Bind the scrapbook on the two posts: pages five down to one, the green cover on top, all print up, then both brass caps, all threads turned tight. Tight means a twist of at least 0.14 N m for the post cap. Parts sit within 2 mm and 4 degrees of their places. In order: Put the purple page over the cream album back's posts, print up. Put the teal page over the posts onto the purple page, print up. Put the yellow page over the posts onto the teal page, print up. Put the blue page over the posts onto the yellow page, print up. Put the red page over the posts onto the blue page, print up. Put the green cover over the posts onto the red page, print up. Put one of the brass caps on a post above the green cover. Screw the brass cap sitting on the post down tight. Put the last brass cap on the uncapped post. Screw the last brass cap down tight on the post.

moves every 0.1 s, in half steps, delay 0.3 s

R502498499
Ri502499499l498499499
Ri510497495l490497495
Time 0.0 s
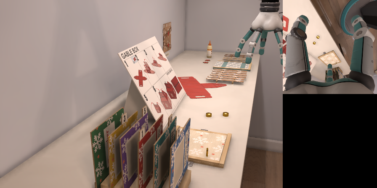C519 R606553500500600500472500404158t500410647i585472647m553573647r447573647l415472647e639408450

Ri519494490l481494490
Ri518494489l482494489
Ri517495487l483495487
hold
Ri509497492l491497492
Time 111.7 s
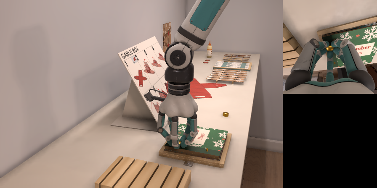C519 R526601438500600500600500501018t500483646i517495646m509514647r490514646l484495647e584455425

R501498502498394501500m503502500r499503500l497499500
R501498502500394500500m503502500
R503498501500394500500i500499500l498499500
R503498501500394500500
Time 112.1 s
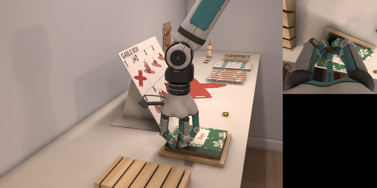C519 R526601438500600500576500565022t500481646i519495646m510516647r489515646l483494646e584455425

R503498501500394500500
R503498501500392500500
R503498501498392501500
R501498502498394501500
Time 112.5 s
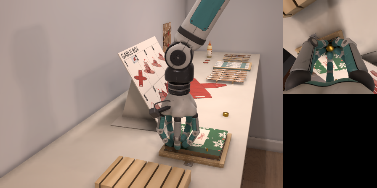C519 R526601438500600500507500600027t500479647i521494646m513518647r488517646l480493646e584455425

R501498502500394500500
R503498501500394500500
R503498501500394500500r499500500
R503498501500394500500
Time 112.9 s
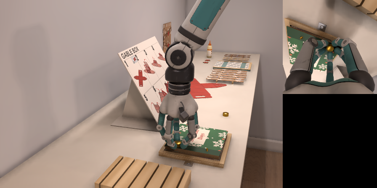C519 R526601438500600500433500575027t500479646i521494646m513518647r488517646l480493646e584455425

R501498502500392500500t500499500
R503500501500392500500r500501500
R503500501500394500500i500499500
R503498501500394500500
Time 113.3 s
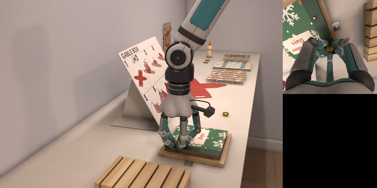C519 R526601438500600500400500505027t500479647i521494646m513518647r488517646l480493646e584455425

R503498501500394500500l499500500
R503498501500394500500
R503498501500394500500
R501498502500394500500
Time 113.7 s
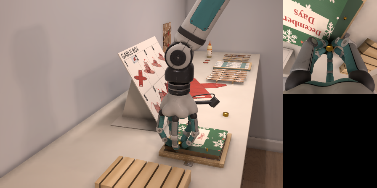C519 R526601438500600500427500432028t500478646i520493646m513518647r488518646l480493646e584455425

R503500501500392500500m501499500
R503500501500392500500
R503500501500394500500
R503500501498394501500t500504500i497501500m498497500r501497500l503501500
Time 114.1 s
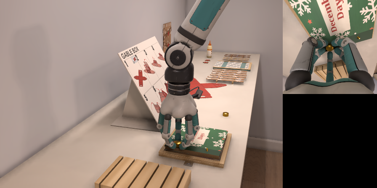C519 R526601438500600500496500400028t500478646i520493646m513519647r488518646l479493646e584455425

R503500501498394501500i496502500m498496500r502497500l504502500
R503500501500422500500t500504500i496502500m498496500r502497500
R503500501500464500500t500504500i500499500m498496500r502497500l504502500
Rt500499500m497496500r502497500l504501500
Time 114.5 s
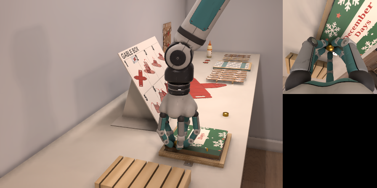C519 R526601438500600500569500428026t500479646i520493646m512517646r488517646l480493646e584455425

Rm501500500r503496500l505501500
Rt500504498i495502498m497496498r502497498l504501498
R503502501500528500500t500509496i489504495m493491494r505493494l509503494
R503502501500570500500t500512495i484505492m490486491r508488491l514505491
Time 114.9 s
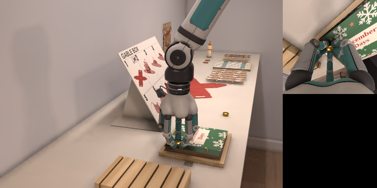C519 R526601438500600500590500457020t500482647i518494646m510514647r490514647l483495647e584455425

R503502501500600500500t500511495i485505492m490487491l514505491
R503502501500608500500m490488491
R503502501500610500500
R503502501500610500500l514504492
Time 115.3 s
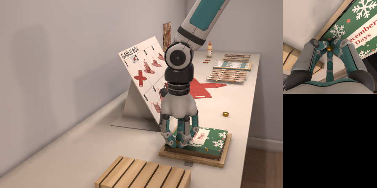C519 R526601438500600500578500437017t500483646i516494646m510513646r491513645l485495646e584455425

R503502501500610500500
R504502500500610500500
R504502500500610500500
R504502498500610500500
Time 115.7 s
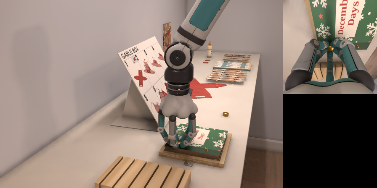C519 R526601438500600500510500400016t500484646i516494646m510513646r491513645l485495646e584456425

R504502498500610500500t500510494i486506492m489489491l514503492
R504502498500610500500
R502502499498608501500
R502502499499608503500
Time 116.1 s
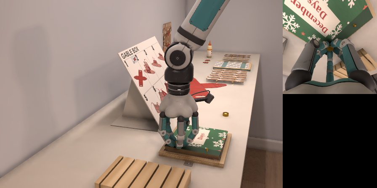C519 R526601438500600500444500417016t500484646i516494646m510513646r491513645l485495646e584456425

R503502501500610500500
R502502499500610500500
R502502499500610500500
R502502499500610500500t500511495i487507492m488490492r506488493l514501493
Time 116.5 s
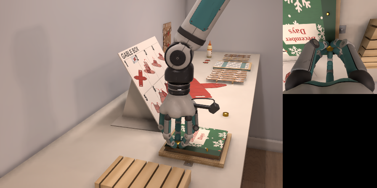C519 R526601438500600500400500492016t500484646i516494646m510513646r491513645l485496646e584455425

R502502499500610500500
R502502499501610502500
R502504499501612502500i488509492m487491492r505487492l515500492
R502504499501612502500
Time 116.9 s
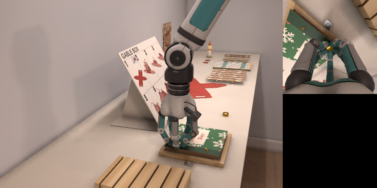C519 R526601438501600500418500557017t500484646i515493646m510512646r492514646l484497646e584456425

R503504501498610501500i489510492r504485492l515497492
R503504501498610501500
R503504501500612500500i490511493m485492492r503485493l516496493
R504504500500612500500
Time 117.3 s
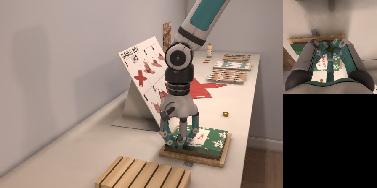C519 R526601438500600500494500600017t500484646i514493645m511513646r492515646l484498646e584456425

R504504498500610500500t499511493i491511493m485494492r501484493l517493492
R504504498500610500500
R504504498500612500500i490507494l516498492
R502504499500598500500t500507496i493502496m492494495r502491496l510499495
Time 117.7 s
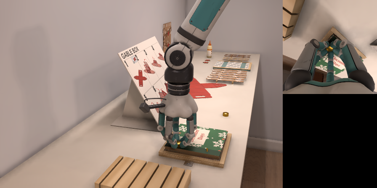C519 R526601438500600500567500574017t500484646i515495645m511511646r493515646l483498646e584456425

R502504499500554500500t500502499i498499499m499498499r501498499l501504499
R504504498500504500500t500500501i500499500m501499500r499500500l498503500
R504504498500450500500t500499500i501500500m501500500r498500500l498503500
R504504498500412500500t500499500m501500500r498500500l498502500
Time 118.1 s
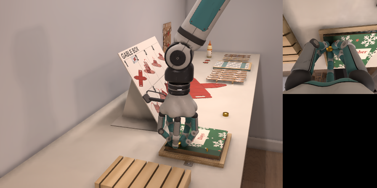C519 R526601438500600500600500508017t500484646i516499645m509514646r493515646l486490646e584456425

R504504498500398500500t500498500i501499500m501500500l498502500
R503504501500394500500t500497500i502498500m503501500r498502500l497502500
R503504501500394500500t500497500i502498499m504500500r498503500l496503500
R503502501498394501500m505500500
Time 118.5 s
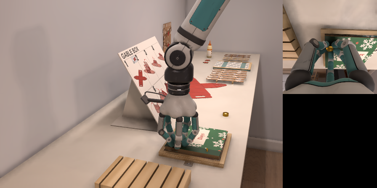C519 R526601438500600500593500536020t500483646i518498645m509516646r492517646l483492646e584456425

R503502501498394501500i501500500m505500501r499504501l496501501
R503502501500394500500i502497501m503501501r497501501
R503504501500394500500t500504501i498498502m499498501r500497501l502501501
R504504503500394500500m498498501
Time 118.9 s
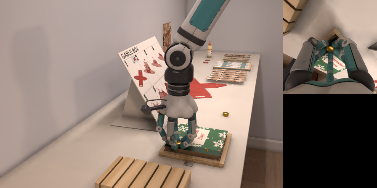C519 R526601438500600500541500591024t500480646i520496645m511516645r490517645l481494645e584456425

R504504503500424500500t500505500i497500501m501502501r502498501l503501501
R505506502500466500500t500501498i496501500r500502500l499501500
Rt500502498i495501500l499501500
Ri495501500
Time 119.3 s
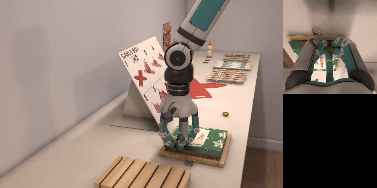C519 R526601438500600500465500594024t500479648i519495646m511515646r487515646l482493646e584456425

Ri495501500
R506506504500532500500i495502500
R506506504500574500500t500506498i496502498m498497499r504499499l503502499
R504506505498600501500t500509496i489505493m494493496r506493496l508503496
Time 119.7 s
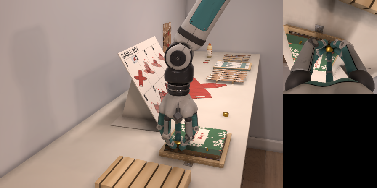C519 R526601438500600500452499587027t500478648i514495647m512517646r485516646l481492646e584456425

R504506503498608501500t500511494i484509488m491489493r508488493l514503493
R503504501500610500500i484512488m492490493r507487493l514502493
R504504500500610500500i486515489r504487494l513499494
R504504500500610500500i488519490m488494495r500485495l511498495
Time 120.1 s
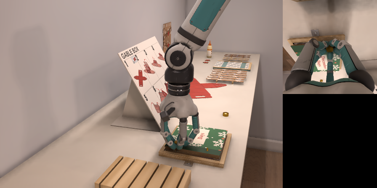C519 R526601438500600500484500599023t500482646i514491649m512515646r489518646l482495646e584456425

R504504503500610500500i489522490m485497494r497484494l510497495
R504504505500612500500i488518490m485495494r501486494l508501495
R508506507500614500500l505503497
R510508506502600499500
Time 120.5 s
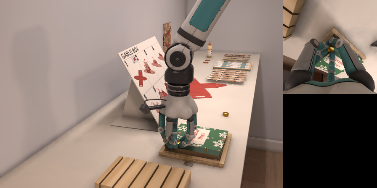C519 R526602438500600500566500575020t500486644i510482646m518509644r496519644l487497643e584456425

R511506504502558499500i488511492m484500496l505500498
R510506502i493509495m485502497l508499496
R512506501499506498500r506488493l509500495
Ri492509495m485503497r506488494
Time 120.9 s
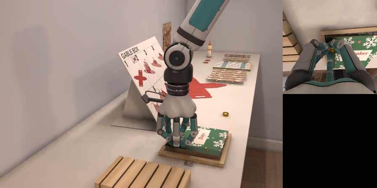C519 R525602438499600500600501509017t500489643i508491644m518505643r489515645l489498642e584456425

Rm484504497r505488494l509501495
Rt500502499i495505497m491501498r504492496l506501497
R509504500t500501500i499501499m498500500r501498499l501500499
R509502500500492500500t500499500i501500500m500501500r500501500l499500500
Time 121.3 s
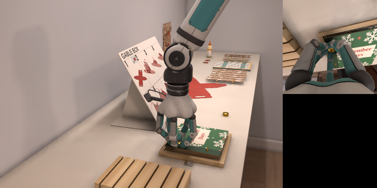C519 R525602438500600500600500501017t500488643i508490644m518505643r489515645l489497642e584456425

R510502502500456500500
R510502502500424500500t500499499i500501499m499502500r499501500l499500500
R507500501500412500500i500500499m500502500l499500500
R505500502499408498500t500497500i502499499m501504500r498503500l497500500
R505500502500408500500
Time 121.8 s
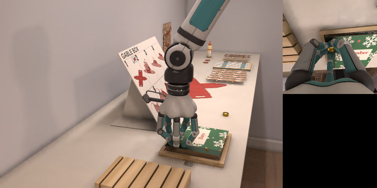C519 R526601438499600500599501515020t500487644i510489645m520505643r488516645l487496642e584456425

R503498501500408500500m501502500r499502500l498501499
R503498501500408500500m501500500r500501500
R501498502500408500500m500499500r501500500
R503496501500408500500r501499500l501500500
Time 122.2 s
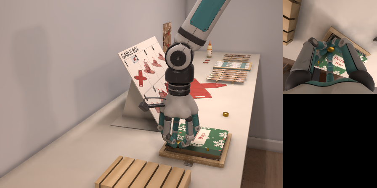C519 R526602438500600500562500579025t500484643i514489645m520508643r487518645l484495642e584456425

R501496502500408500500
R501496502500408500500r501498500
R501496502500418500500r501498500
R501496502500452500500l502502500
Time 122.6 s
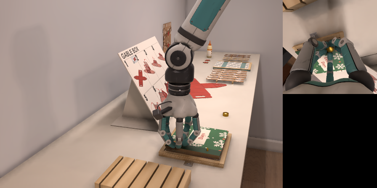C519 R526601438500600500498500600025t500484643i514488645m521508643r487519645l483495642e584455425

R501498502
Rl502503499
hold
Rr501499499l502504498
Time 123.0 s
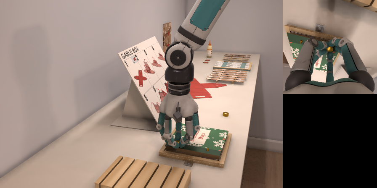C519 R526601438500600500453500588024t500484643i514488645m521508643r488517645l483493643e584455425

R503500501
R504502503499500503500t500496504i503506502m492510504r498502502l493499504
Rt500498503i501507502m491508504l493498504
Rt500501502i499506501m492504502l494497503
Rt500504500i496503500m495498500
R503500501t500504500i500501500m496497500
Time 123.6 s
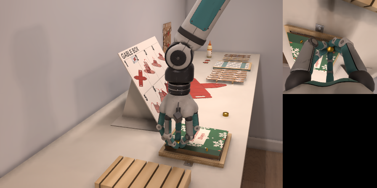C519 R526601438500600500453500588024t500482644i515490645m519510644r488517645l483495643e584455425

Rt500504500m499500500
Rt500502499i495502497m498497498r503497498l503501499
Rt500505496i489504494m494492494r506492495l509503496
R504500503500514500500t500506496i489504494m493490494r507491495l510504496
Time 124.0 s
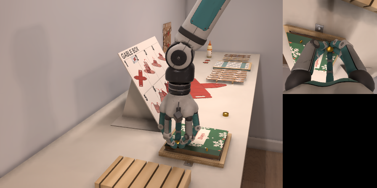C519 R526601438499600500453500588022t500484646i515494647m511514647r486518647l477492646e584455425

R504500503500552500500t500507496i489504494m493490494l508503496
R504498503500588500500t500508496i489505494m492491494r506492495
R505498502499604498500i488507493m490491493r505490495l508501496
R505498502497608499500t500509495i489508493m489492493r504488494l509500496
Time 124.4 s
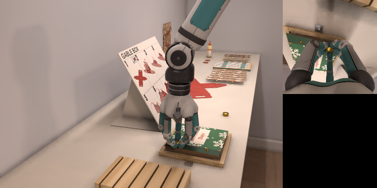C519 R526601438499600500456500590018t500485646i513495646m510513646r488516645l482494644e584455425

R504498503500608500500i491510493m489494493r502487494l510498495
R505498502500608500500i492510494m488496494r501485494l511499495
R507498501500608500500t500507496m487499495r499483493
R508500498500610500500i494509495r496482493l511503494
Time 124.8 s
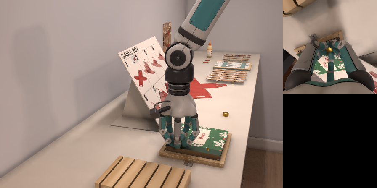C519 R526601438500600500524501597016t500486645i510493645m512509645r492518645l482496644e584455425

R510500497499610498500m488500496r495481493l510505494
R509500496497608499500
R506502495499576498500
R505508496500534500500t500501499i499504499m493502499r499492498l501502499
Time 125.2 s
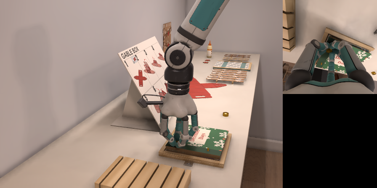C519 R525601439499600500586501551015t500488644i510496644m510508644r495520645l484491644e584455425

R503510496500510500500t500499501i497501499m498498500r502498500l499502500
Rt500501500i495501498m498497499r503497499l501502499
Rt500502499i494502497m497496498r503496498l502502499
Ri493502496m496495497r504495497l503502498
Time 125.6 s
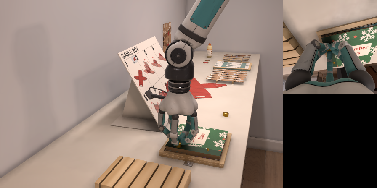C519 R526600439499600500600501500011t500489643i509497644m507510643r490514643l485493643e585454425

R503510496t500500499i496501497m497497498r502496498l502501499
R503508496t500494501i504499500m501503500r499501500l497500501
R503506496498472501500t500489502i511496502m505508502r496505502l494499503
R503504496498434501500t500489503i513496503m506509503r495506503l492498504
R504504498500412500500m507510504r494506504
R504502500500408500500m504505502r495506504
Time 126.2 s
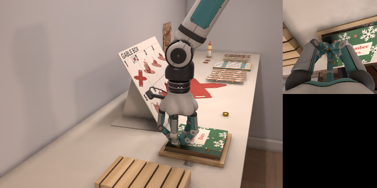C519 R526600439500600500600500501014t500485644i511496644m509511643r491514643l484494643e584455425

R503496501500408500500m501501501r499502501l499500500
R504494503501406502500
R503496501501406502500r501499499
R503496501500406500500
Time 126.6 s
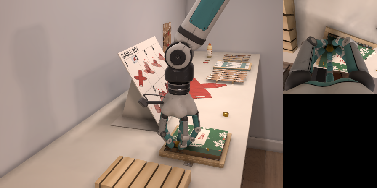C519 R526601438500600500580500560033t500477647i523493647m515520647r485520647l477493647e584455425

R503498501500406500500i499500500
R503498501500408500500
R503496501500408500500
R503496501500408500500
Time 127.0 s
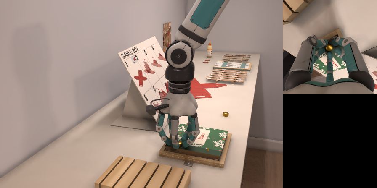C519 R526600438500600500522500598032t500476647i523493647m514519647r486520646l477493647e584454425

R503498501500434500500
R503498501500472500500
R503498501500494500500
hold
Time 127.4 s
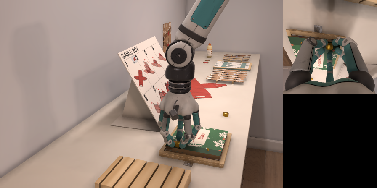C519 R526600438500600500457500590032t500476647i523493647m514519647r486520646l477493647e585454425

hold
R503502501
R503508501t500501500m499499500l501500500
Rt500504500i496501500m497496500r502497500l504501500
R501502502t500505500i495502500m497496500r503496500l505501500
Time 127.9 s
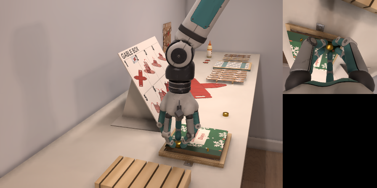C519 R526600438500600500451500587032t500476647i522493647m514519647r486520646l477493647e585454425

Rt500505500i495502500m497495500l505501500
Rt500505500i495502500m496495500r503496500l505502500
Rt500500499i495502500m496495500r503496500l505502500
Ri495502500m496495500r503496500l501500500
